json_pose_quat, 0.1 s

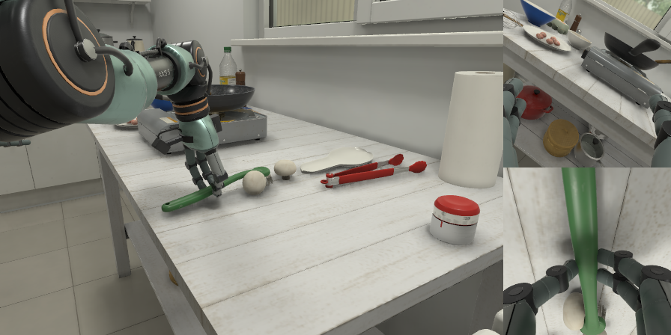R 360 -327 833, 21 -10 -97, 61 79 5, 16, tips 0 -17 145, 12 17 147, -12 16 146. L 510 256 875, 88 -47 -7, -39 -81 44, 126, tips 0 75 145, 12 -74 147, -12 -74 147. Camera -236 -578 1093, 91 26 -33, 27 -96 -1
{"right": {"position": [0.360, -0.327, 0.833], "rotation": [0.116, 0.323, 0.939, -0.013], "gripper": 0.016, "thumb": [0.000, -0.017, 0.145], "index": [0.012, 0.017, 0.147], "middle": [-0.012, 0.016, 0.146]}, "left": {"position": [0.510, 0.256, 0.875], "rotation": [0.309, 0.731, -0.012, 0.608], "gripper": 0.126, "thumb": [0.000, 0.075, 0.145], "index": [0.012, -0.074, 0.147], "middle": [-0.012, -0.074, 0.147]}}

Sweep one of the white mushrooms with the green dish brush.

{"right": {"position": [0.334, -0.342, 0.833], "rotation": [0.118, 0.363, 0.924, -0.021], "gripper": 0.001, "thumb": [0.000, 0.004, 0.135], "index": [0.012, 0.000, 0.141], "middle": [-0.012, 0.001, 0.141]}}
